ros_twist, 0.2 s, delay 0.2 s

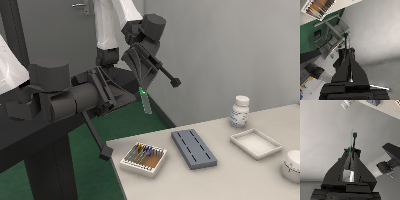R 412 -15 176, 18 98 -3, -75 12 -66, 22. L 409 57 183, 29 -93 -22, 77 9 64, 0. Camera 760 -473 457, -48 76 -44, 84 54 1

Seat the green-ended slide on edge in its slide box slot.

right_twist: {linear: {x: 0.037, y: 0.050, z: 0.003}, angular: {x: -0.34, y: 0.06, z: 0.42}}
right_gripper: {position: 0.022}
left_twist: {linear: {x: 0.000, y: 0.000, z: 0.000}, angular: {x: 0.00, y: 0.00, z: 0.00}}
left_gripper: {position: 0.000}
